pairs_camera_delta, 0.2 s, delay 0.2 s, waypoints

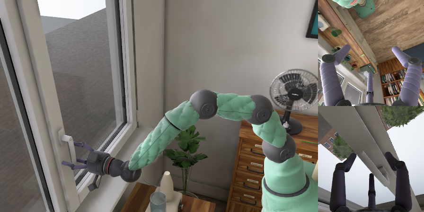R -329 186 1080, -94 -18 29, -34 47 -81, 77. L 473 183 585, 0 85 52, 94 18 -29, 102. Camera 2060, 0 -85 -52

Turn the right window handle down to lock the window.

R: position x=+90 y=+17 z=-26 rotation rx=-0.5 ry=+0.1 rz=+0.0 grip=+25 | L: position x=+1 y=+0 z=+0 rotation rx=+0.0 ry=-0.1 rz=+0.0
